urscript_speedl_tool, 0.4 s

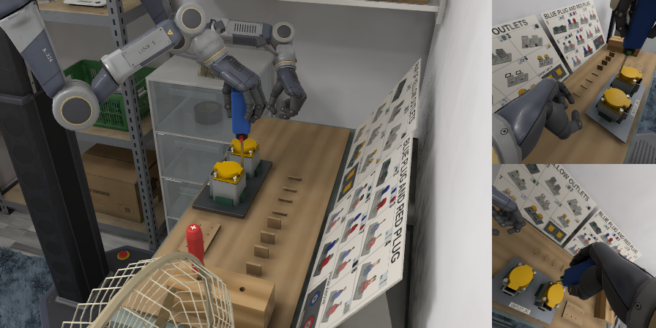R -11 496 964, -1 100 -3, 95 0 -30, 36, tips 4 18 124, 21 68 125, 5 72 125, -11 76 122, -28 68 109. L 77 600 1131, -39 87 -31, -62 0 79, 6, tips 18 -32 107, 18 -62 108, 6 -44 74, -10 -40 66, -22 -39 59. Base. Camera 743, -1 55 83, 100 1 0

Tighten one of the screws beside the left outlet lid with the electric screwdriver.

speedl(in_tool([0.000, 0.000, -0.007, 0.00, 0.00, -0.01]), a=5) # right
rq_move(196) # right
set_thumb([-0.002, -0.022, 0.006]) # right
set_index([0.000, 0.012, 0.001]) # right
set_middle([-0.002, 0.009, 0.002]) # right
set_ring([-0.002, 0.009, -0.001]) # right
set_little([0.000, 0.000, 0.000]) # right
speedl(in_tool([0.000, 0.000, 0.000, 0.00, 0.00, 0.00]), a=5) # left
rq_move(238) # left
set_thumb([0.000, 0.000, 0.000]) # left
set_index([0.000, 0.000, 0.000]) # left
set_middle([0.000, 0.000, 0.000]) # left
set_ring([0.000, 0.000, 0.000]) # left
set_little([0.000, 0.000, 0.000]) # left
set_base([0.000, 0.000, 0.000])
